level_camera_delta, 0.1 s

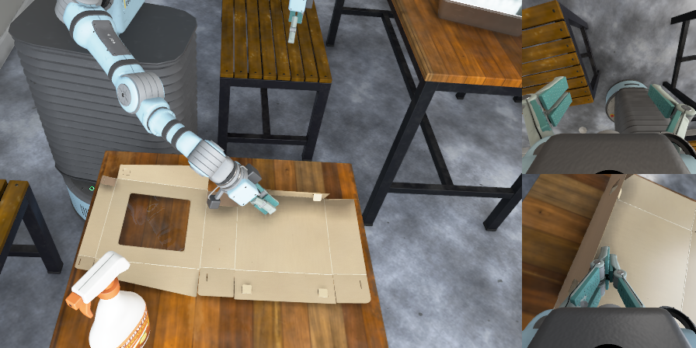R 103 873 680, 64 76 10, 31 -14 -94, 0. L 188 834 1395, 0 100 0, -15 0 -99, 120. Camera 1610, 7 74 67, 100 -10 0

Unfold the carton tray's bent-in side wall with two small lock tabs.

R499512503490485499500 L502501498500500500500
